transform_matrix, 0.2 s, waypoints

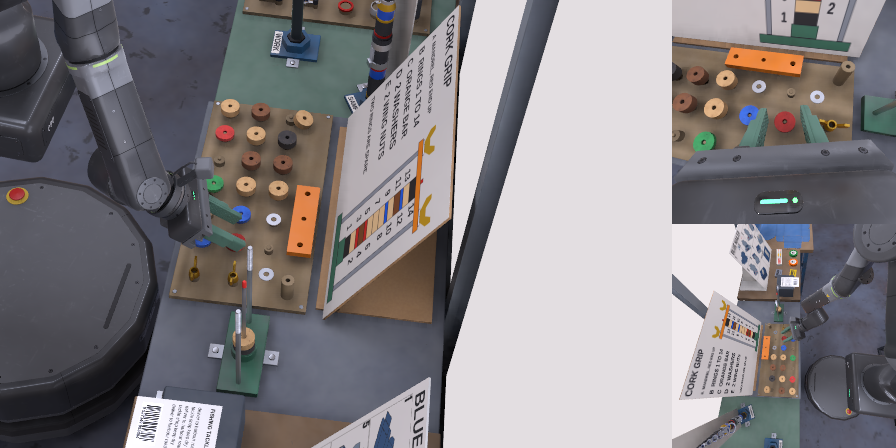R 503 -193 46, 67 24 -70, 34 -94 0, 42. Base. Camera 753 -1185 1402, -6 61 -79, 98 18 7
matrix: 0.661 0.339 0.669 0.503 0.240 -0.941 0.239 -0.193 0.711 0.002 -0.703 0.046; gripper: 0.042
base: 0.000 0.000 0.000

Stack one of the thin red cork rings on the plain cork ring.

matrix: 0.662 0.339 0.669 0.503 0.239 -0.941 0.240 -0.192 0.711 0.001 -0.704 0.033
